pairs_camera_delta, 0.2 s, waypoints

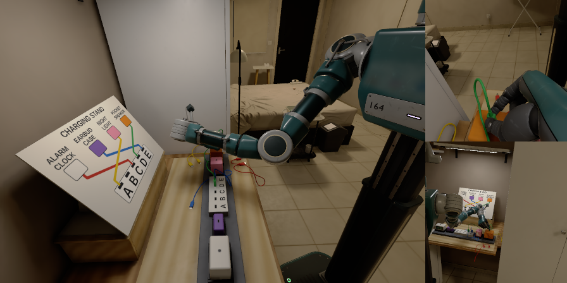R 14 3 855, 10 28 95, 99 0 -11, 0, tips 16 38 124, 16 56 125, 7 46 62, -10 43 56, -22 42 51. Base. Camera 556, -5 -87 -49

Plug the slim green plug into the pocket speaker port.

position x=+0 y=+0 z=+0 thumb thumb_x=+2 thumb_y=+16 thumb_z=-6 index index_x=+3 index_y=-14 index_z=-6 middle middle_x=+0 middle_y=+0 middle_z=+0 ring ring_x=+0 ring_y=+0 ring_z=+0 little little_x=+1 little_y=+0 little_z=+0 | base forward=+0 left=+0 turn_left=+0.0
